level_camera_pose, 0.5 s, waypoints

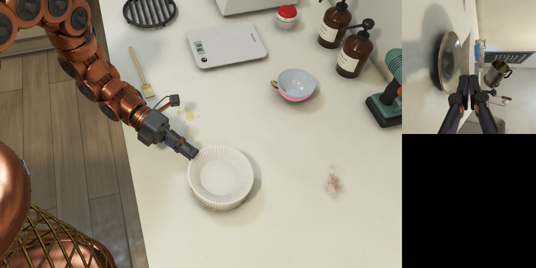R -19 799 504, 81 17 -57, 14 -98 -10, 2. Camera 1628, 0 82 57, 100 -1 0
R495700376581517443514402490002

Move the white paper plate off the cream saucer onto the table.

R523700384581518444515402489000
